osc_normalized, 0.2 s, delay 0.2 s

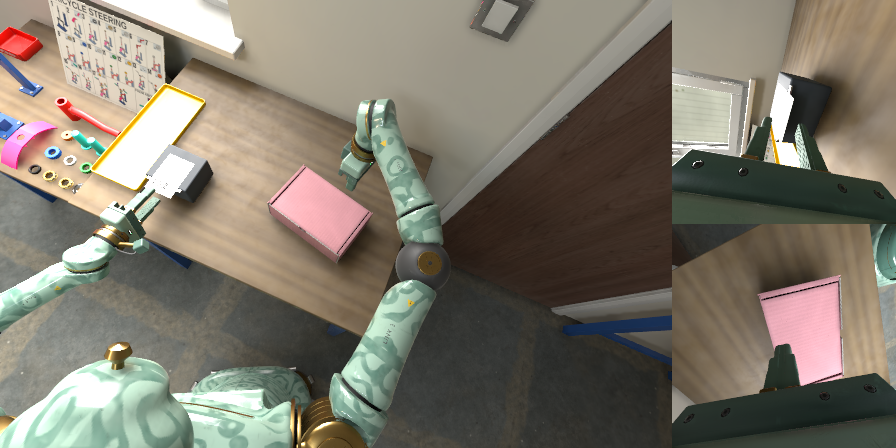R 631 -323 942, -14 11 -98, -77 61 18, 0. L 635 180 863, 88 -42 -21, -20 8 -98, 34. Base. Camera 252 -196 1641, 36 -11 -93, -4 -99 10

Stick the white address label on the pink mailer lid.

[0.000, 0.000, 0.000, 0.000, 0.000, 0.000, 1.00, 0.000, 0.000, 0.000, 0.000, 0.000, 0.000, 0.38, 0.000, 0.000, 0.000]
